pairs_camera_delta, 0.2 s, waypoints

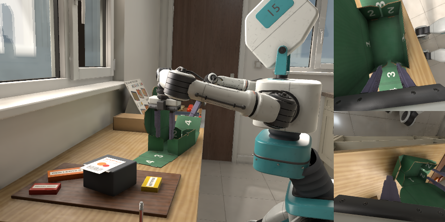R 122 46 1512, -46 86 -21, -21 -34 -92, 0. L -9 104 1227, 0 97 25, 91 11 -40, 51. Base. Camera 1163, 3 -99 -16

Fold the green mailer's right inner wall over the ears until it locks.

R: position x=-13 y=-16 z=-30 grip=+40 | L: position x=-1 y=+12 z=+1 rotation rx=-0.7 ry=+0.0 rz=-0.3 grip=+2 | base forward=+0 left=+0 turn_left=+0.0
